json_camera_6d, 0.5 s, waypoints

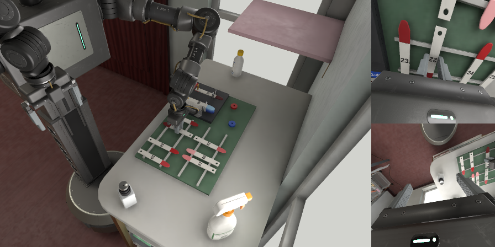R -349 -30 727, -2 64 77, 63 -59 51, 110. L -31 23 1177, -2 64 77, -50 66 -56, 22. Base. Camera 952, 2 -64 -77
{"right": {"position": [-0.349, -0.030, 0.727], "rotation": [-0.778, -0.494, 0.388, 0.628, -0.591, 0.506], "gripper": 0.110}, "left": {"position": [-0.031, 0.023, 1.177], "rotation": [0.865, 0.396, -0.309, -0.502, 0.659, -0.559], "gripper": 0.022}, "base": [0.000, 0.000, 0.000]}

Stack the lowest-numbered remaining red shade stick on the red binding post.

{"right": {"position": [-0.349, -0.030, 0.727], "rotation": [-0.778, -0.494, 0.388, 0.628, -0.591, 0.507], "gripper": 0.110}, "left": {"position": [-0.030, 0.014, 1.167], "rotation": [0.873, 0.385, -0.299, -0.487, 0.666, -0.565], "gripper": 0.016}, "base": [0.000, 0.000, 0.000]}
